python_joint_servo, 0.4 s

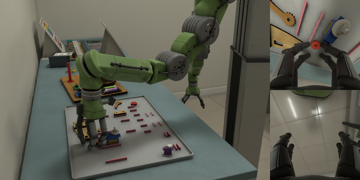R joints 92 -11 16 53 161 69 61, 71 -458 520, 0 0 -100, 99 13 0, 126, tips 18 -74 147, 18 74 147, -18 74 147, -18 -74 147. L joints 35 31 8 69 135 126 54, 524 518 841, 7 7 -99, -69 72 0, 27, tips 18 21 147, 18 -23 147, -18 -21 147, -18 21 147. Torso joints 705. Base. Camera 313 1284 1314, 8 -93 -36, -100 -7 -3
right.servo_j([1.611, -0.189, 0.285, 0.921, 2.815, 1.196, 1.070])
right.gripper.move(0.126)
right.move_thumb(0.018, -0.074, 0.147)
right.move_index(0.018, 0.074, 0.147)
right.move_middle(-0.018, 0.074, 0.147)
right.move_ring(-0.018, -0.074, 0.147)
left.servo_j([0.620, 0.537, 0.131, 1.199, 2.350, 2.201, 0.937])
left.gripper.move(0.027)
left.move_thumb(0.018, 0.021, 0.147)
left.move_index(0.018, -0.023, 0.147)
left.move_middle(-0.018, -0.021, 0.147)
left.move_ring(-0.018, 0.021, 0.147)
torso.move(0.705)
base.move(0.000, 0.000, 0.000)

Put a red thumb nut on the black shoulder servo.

right.servo_j([1.611, -0.191, 0.286, 0.923, 2.814, 1.197, 1.070])
left.servo_j([0.620, 0.536, 0.129, 1.198, 2.351, 2.196, 0.939])
left.gripper.move(0.007)
left.move_thumb(0.018, 0.015, 0.147)
left.move_index(0.018, -0.017, 0.147)
left.move_middle(-0.018, -0.016, 0.147)
left.move_ring(-0.018, 0.016, 0.147)
